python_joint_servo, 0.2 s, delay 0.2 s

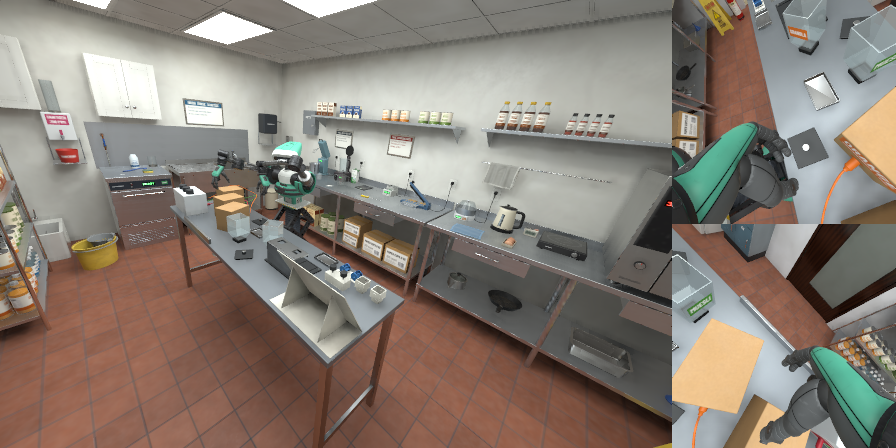R joints 112 34 -80 76 -94 98 -139, 558 -155 1174, -32 0 -95, 95 0 -32, 90, tips 15 -6 124, 24 99 126, 6 99 126, -10 40 66, -21 39 60. L joints 137 19 -103 114 -58 91 5, 335 -15 1108, 16 -39 -91, 7 -91 41, 31, tips 15 -24 125, 23 -70 125, 7 -70 125, -10 -41 66, -22 -39 60. Torso joints 272. Base. Camera 1564 1535 1679, -77 -50 -38, -57 81 9
right.servo_j([1.950, 0.599, -1.403, 1.319, -1.632, 1.704, -2.429])
right.gripper.move(0.090)
right.move_thumb(0.015, -0.006, 0.124)
right.move_index(0.024, 0.099, 0.126)
right.move_middle(0.006, 0.099, 0.126)
right.move_ring(-0.010, 0.040, 0.066)
right.move_little(-0.021, 0.039, 0.060)
left.servo_j([2.399, 0.324, -1.789, 1.990, -1.013, 1.588, 0.094])
left.gripper.move(0.031)
left.move_thumb(0.015, -0.024, 0.125)
left.move_index(0.023, -0.070, 0.125)
left.move_middle(0.007, -0.070, 0.125)
left.move_ring(-0.010, -0.041, 0.066)
left.move_little(-0.022, -0.039, 0.060)
torso.move(0.272)
base.move(0.000, 0.000, 0.000)

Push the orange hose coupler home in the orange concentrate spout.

right.servo_j([1.954, 0.607, -1.403, 1.325, -1.631, 1.714, -2.425])
right.move_thumb(0.015, -0.005, 0.124)
left.servo_j([2.404, 0.328, -1.784, 1.990, -1.006, 1.598, 0.092])
left.move_middle(0.006, -0.070, 0.125)
left.move_little(-0.021, -0.039, 0.060)
